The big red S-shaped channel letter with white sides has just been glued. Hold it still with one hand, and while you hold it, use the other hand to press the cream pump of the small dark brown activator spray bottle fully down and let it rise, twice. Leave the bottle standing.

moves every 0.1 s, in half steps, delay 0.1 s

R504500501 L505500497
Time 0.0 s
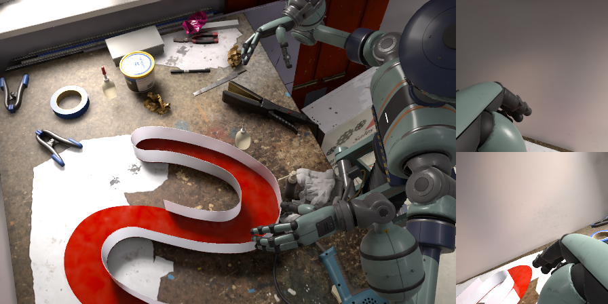C558 R525742476492549413401490504096t515488623i521606624m504606625r487607622e569789561 L522736358424555535559535573096t515512623i521394624m504394625r487393622e605774305

Rt507504501i500503499m500501500
Rt537527501i501509496m500509499r500504499
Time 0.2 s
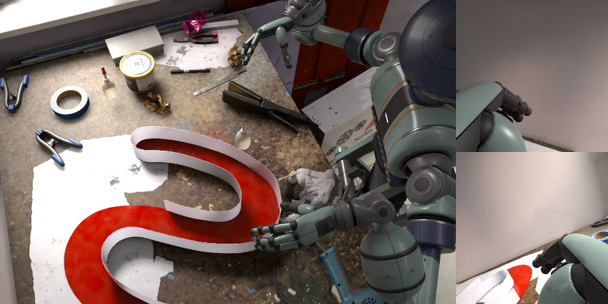C558 R525742476492549413401490504096t515488623i521606624m504606625r487607622e570790561 L522736358424555535559535573096t515512623i521394624m504394625r487393622e605773304

Rt558557487i503525486m500522495r499513495
Rt550582467i505530479m500539482r497528485
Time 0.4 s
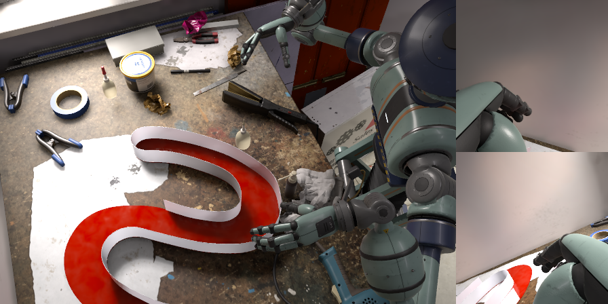C558 R525742476492548413401490504094t539502625i522611622m504612625r487609621e570790561 L522736358424555535559535573096t515512623i521394624m504394625r487393622e605773304

Rt510587453i505528478m500535479r496531480
Rt485561464i503516485r496521484
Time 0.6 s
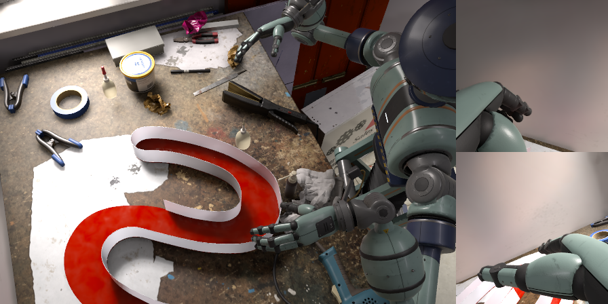C558 R525742476492549413401490504064t579556603i525631610m504638615r486628612e570790561 L522736358424555535559535573096t515512623i521394624m504394625r487393622e605773304

Ri501505495
Rt491509495i498497503m501500500r499502498
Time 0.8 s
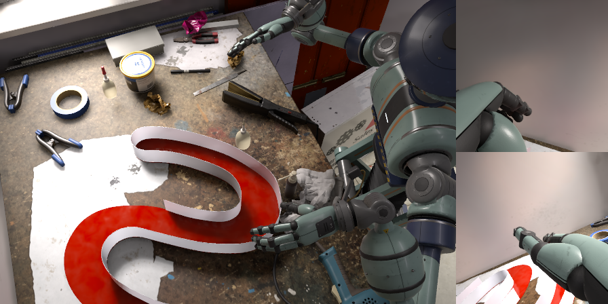C558 R525742476492548413401490504035t566596579i527642600m504651604r483641601e570790561 L522736358424555535559535573096t515512623i521394624m504394625r487393622e605773304

Rt496494505i493473521m500479515r500489509
Rt492479511i491441528m500425517r503447521
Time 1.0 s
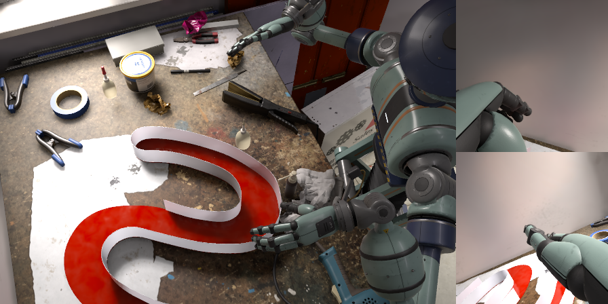C558 R525742476492548413401490504030t561600576i526640601m504651604r483642600e570790561 L522736358424555535559535573096t515512623i521394624m504394625r487393622e605773304

Rt481465510i493421519m501399482r506409497
Rt470457500i497438506m502421455r507415458
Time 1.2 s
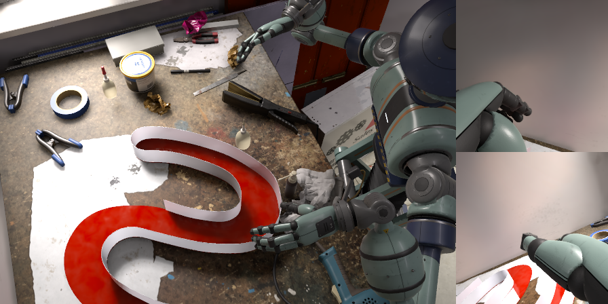C558 R525742476492548413401490504000t554588586i518601626m504600625r484608619e570790561 L522736358424555535559535573096t515512623i521394624m504394625r487393622e605773304

Rt471463494m502467455r504453450
Rt482479495
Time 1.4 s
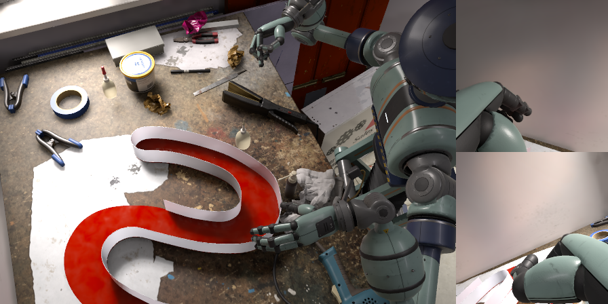C558 R525742476492549413401490504000t536561586i517558627m505545586r489543587e570790561 L522736358424555535559535573096t515512623i521394624m504394625r487393622e605773304

Rt493492497i500498499r500499491
Rt497498498i500497499r500500495
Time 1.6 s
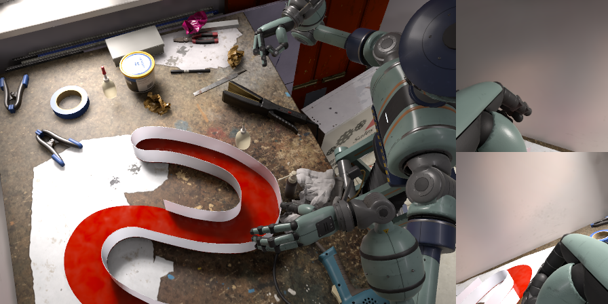C558 R525742476492548413401490504000t524547583i517554626m506544575r490540571e570790561 L522736358424555535559535573096t515512623i521394624m504394625r487393622e605773304

Rt497498498i500496499
Rt498498499i500497499 Li501500500r500511501
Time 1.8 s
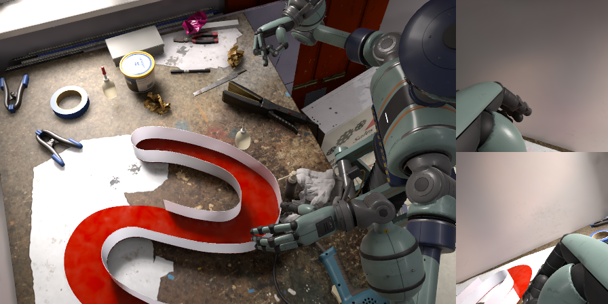C558 R525742476492548413401490504000t523546582i517551625m506543575r490540568e570790561 L522736358424555535559535573096t515512623i521394624m504394625r487393622e605773304

Rt499499499i500498499 Li502500500m501500500r500542494
Li502500500m502500500r502563467
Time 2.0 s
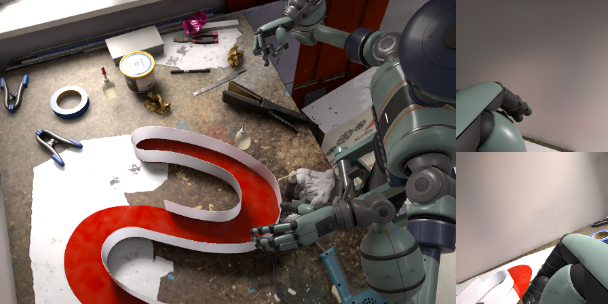C558 R525742476492548413401490504000t521545581i517549625m506543575r490540567e570790561 L522736358424555535559535573096t515512623i522395624m504394625r487400622e605773304

Lr503551448
Ri500498500 Lr503523456
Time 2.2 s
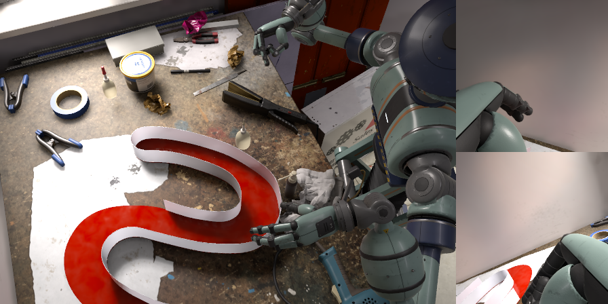C558 R525742476492548413401490504000t521545580i517548624m506543575r490540567e570790561 L522736358424555535559535573096t515512623i523395624m505394625r488450603e605773304

Lr501504478
Ri500499500 Lr500500492
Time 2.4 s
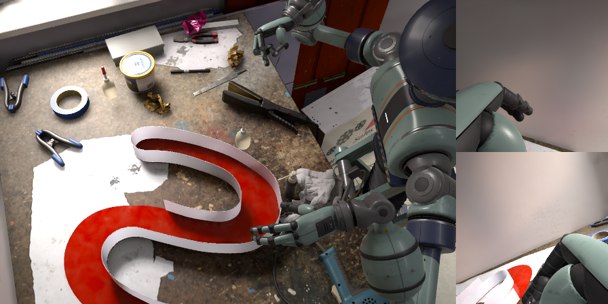C558 R525742476492548413401490504000t521545580i517547624m506543575r490540567e570790561 L522736358424555535559535573096t515512623i523394624m506394625r490460572e605773304

Ri500501500 Li501502501r500500496
R506498493501498502500 L498502501500498500500t500496501i500507501m500504500
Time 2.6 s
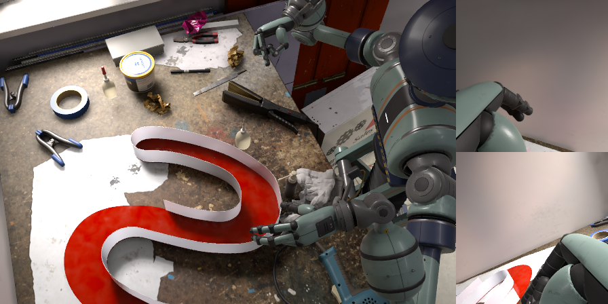C558 R525742476492548413401490504000t521545580i517547624m506543575r490540567e570790561 L522736358424555535559535573096t515512623i523394624m506394625r490460568e605773304

R507498485505496503500 L485506505500496498500t500493501i500510501m500507500
R509498469513494507500 L459516509501492494500t500490501i500511500m500510500
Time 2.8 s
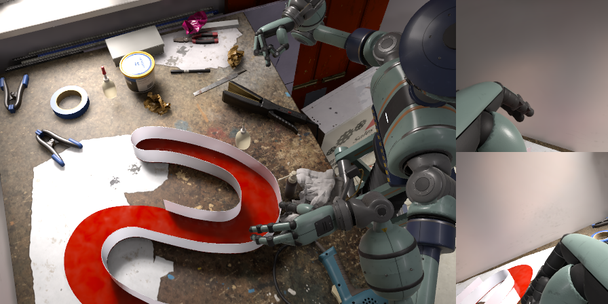C558 R525742475493549413401489503000t521544580i518546624m506543575r490540567e569790561 L521737358424555534558535573096t515510624i523400626m506396625r490460567e604773305

R514500450520488511500 L432526517502486490500t500490501i500510500m500511500
R517502436524484514500 L416532524503484488500t500490500i500510500m500511500
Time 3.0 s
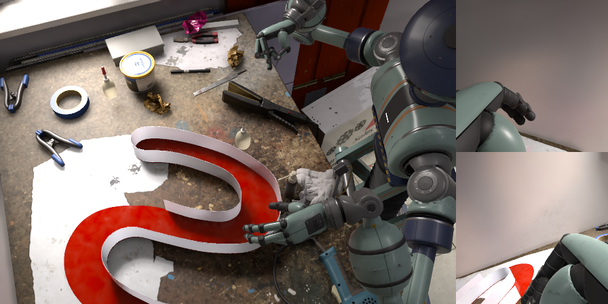C558 R526742473493553415401487500000t521544580i518546624m506543575r490540567e567788559 L517738359424556532557534575087t515505624i523405626m506401625r490460567e599773306

R520502433525484514500 L409536528503482486500t500489500i500510500m500511500
R523502429527484515500 L409538530503482486500t500489500i500511500m500511500
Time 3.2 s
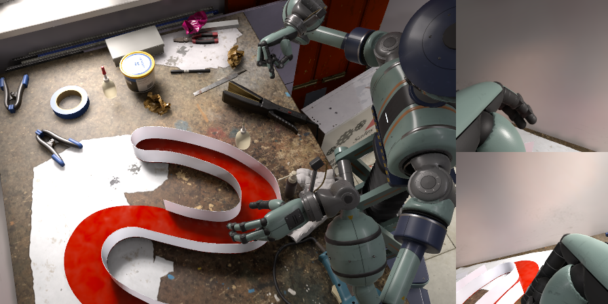C558 R527743466495560420402483493000t521544580i518546624m506543575r490540567e562784556 L507742361425559528554530579074t515499625i523412626m506408625r490460567e587775312

R525502428527484515500 L411538529503482486500t500489500i500504500m501511500
R525504428527484516500e453476438 L410540526503480486500t500496500i500504500m501505500
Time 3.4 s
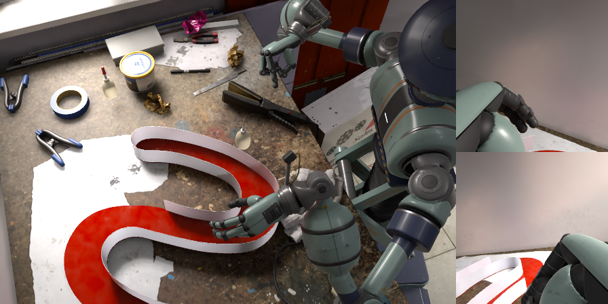C558 R530744457496570428404477483000t521544580i518546624m506543575r490540567e556779551 L494747365427564523549525584057t515491625i523420626m506417625r490460567e576777319

R523506429525484516500i500502501 L408540526503480486500t500497500m500504500
R523510429525482514500 L408542526503482486500t500501500i500501500m500501500
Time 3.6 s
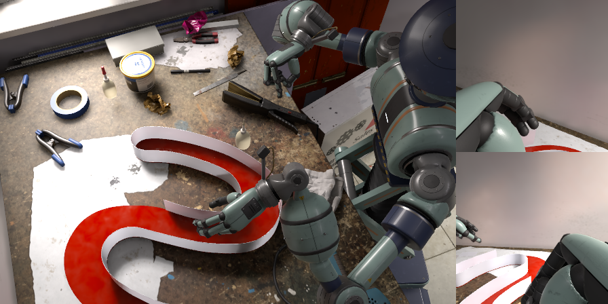C558 R532745449496576435407474475000t521544580i518546624m506543575r490540567e551775544 L484752367429568518543522587051t515487625i523421626m507420625r490460567e567778327

R523512429527482515500 L410544526503482486500t500490499i500505499m500506499r500499498e439494576
R522514431527484515500 L412546525503480488500t500499500i500501500m500501500r500499500e445492578
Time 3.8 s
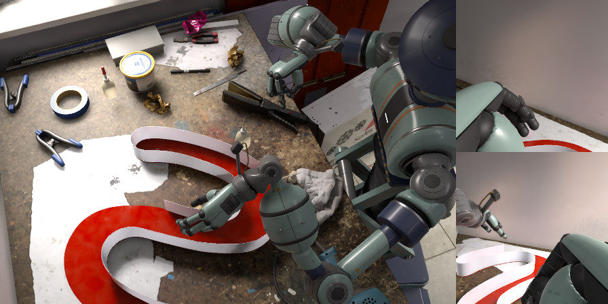C558 R534747441496582443410472465000t521544580i518547624m506543575r490540567e546771537 L473757370432572514538519590050t515487625i523422626m506422625r490460566e560778335

R524518432525484514500 L415548523503480488500t500496500i500502500m500502500e448492584
R524522434525484514500 L416552524503482488500t500502500i500498500m500498500r500500501e451490589
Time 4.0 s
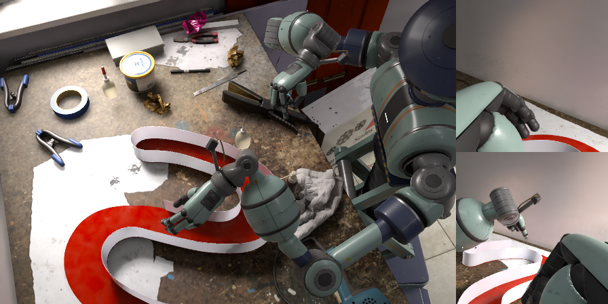C558 R536749434494588452414471457000t521544580i518548624m506543575r490540567e543766530 L463762373435575510532516593044t515483624i523424625m506424625r490459566e555776342

R521526435527482515500 L417556522503482486500e454482594
R520532441525484514500 L424558519503482488500
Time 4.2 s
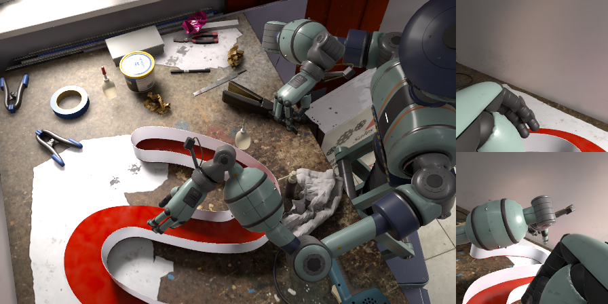C558 R538752427492592461419471449000t521544580i518548625m506543575r490540567e540763523 L454768376438578506526514595045t515483624i523423625m506423625r490459566e550775351

R518538451524486514500 L434560518505484489500
R515538460522486513500 L447562515504484491500
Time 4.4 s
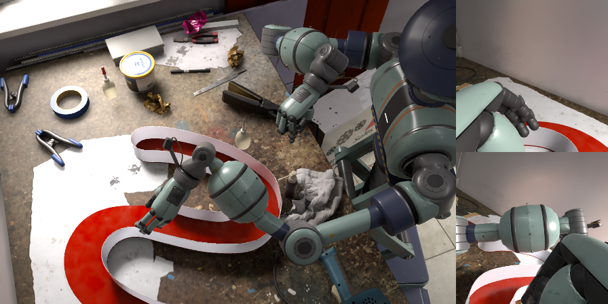C558 R540757421489595470424473441000t521544580i518548625m506543575r490540567e539760516 L445775378442581502520512597046t515484624i523422625m507423625r490459566e546773360

R513538472518488512500 L467560511502486492500
R510536482514490509500 L480556506502488492500
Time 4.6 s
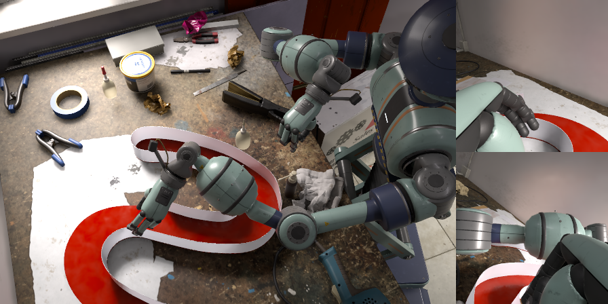C558 R541761418486596477428474435000t521544580i518548625m506543575r490540567e538759512 L439781380445584500515510598046t515484624i523422625m507422625r490459566e543771369

R508524492509492504500 L494538501503492495500
R505514497505496503500 L504522499
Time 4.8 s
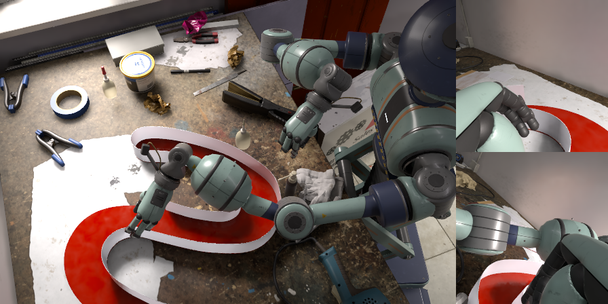C558 R541765416484597481432475431000t521544580i518548625m506543575r490540567e538759510 L437787380448585498511509599046t515484624i523422625m507422625r490459566e542770375

hold
R504500499502500500500
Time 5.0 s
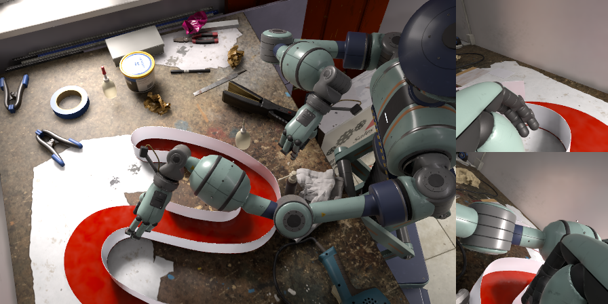C558 R541766416483597482433475430000t521544580i518548625m506543575r490540567e538759510 L437789380448585498511509599046t515484624i523422625m507422625r490459566e542771376

L506498499
R504498501
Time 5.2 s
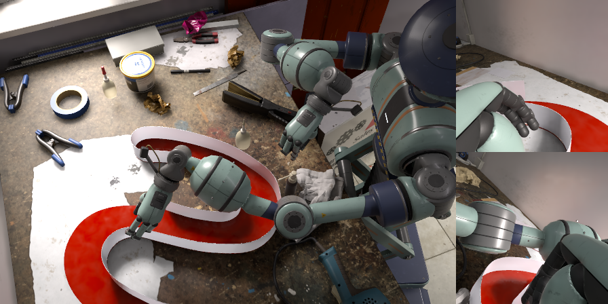C558 R541766416483597483433476430000t521544580i518548625m506543575r490540567e538759510 L437789380448585498511509599046t515484624i523422625m507422625r490459566e542771376

hold
hold
